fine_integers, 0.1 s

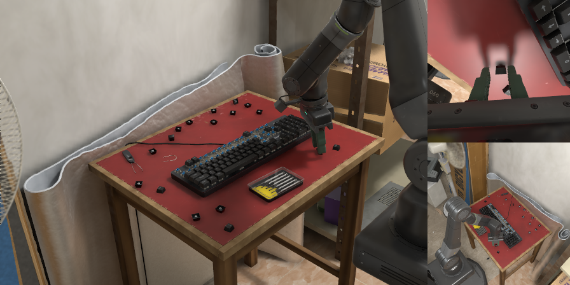R 404 -81 27, -9 -12 -99, 83 -56 -1, 27. Base. Camera -246 918 710, 63 -60 -49, -71 -71 -5
40414,-8135,2677,27108,14386,-2164,2654,0,0,0

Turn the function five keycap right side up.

40729,-7950,2334,25348,13410,-5928,2654,-8,19,1
